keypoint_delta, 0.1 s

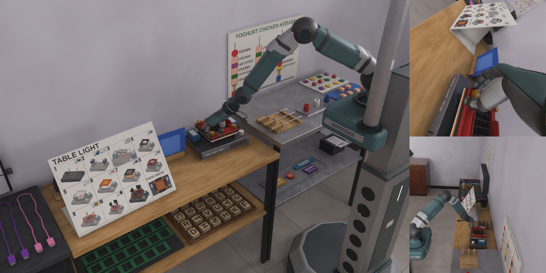R 11 917 1448, -10 95 30, -97 -3 -23, 30, tips 23 25 124, 24 69 125, 7 70 125. Base. Camera 1033, -2 54 84, 100 3 0

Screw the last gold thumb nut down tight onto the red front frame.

R498498506491500499504500502t488504500i500495500m500495500 B500500499
